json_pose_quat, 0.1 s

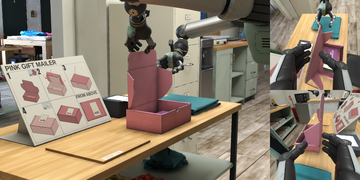R 587 -187 190, -21 91 -35, 98 22 0, 40, tips 0 -30 145, 23 28 147, 0 28 147, -23 28 147. L 582 23 300, 30 -64 -70, -95 -19 -24, 22, tips 0 20 144, 23 -19 146, 0 -20 146, -23 -19 146. Camera -315 1409 433, 55 -82 -18, -83 -56 0
{"right": {"position": [0.587, -0.187, 0.190], "rotation": [0.447, -0.513, -0.640, -0.356], "gripper": 0.040, "thumb": [0.000, -0.030, 0.145], "index": [0.023, 0.028, 0.147], "middle": [0.000, 0.028, 0.147], "ring": [-0.023, 0.028, 0.147]}, "left": {"position": [0.582, 0.023, 0.300], "rotation": [0.148, 0.684, -0.619, 0.356], "gripper": 0.022, "thumb": [0.000, 0.020, 0.144], "index": [0.023, -0.019, 0.146], "middle": [0.000, -0.020, 0.146], "ring": [-0.023, -0.019, 0.146]}}

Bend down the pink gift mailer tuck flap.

{"left": {"position": [0.582, 0.023, 0.289], "rotation": [0.149, 0.684, -0.618, 0.357], "gripper": 0.016, "thumb": [0.000, 0.017, 0.145], "index": [0.023, -0.015, 0.146], "middle": [0.000, -0.016, 0.146], "ring": [-0.023, -0.016, 0.146]}}
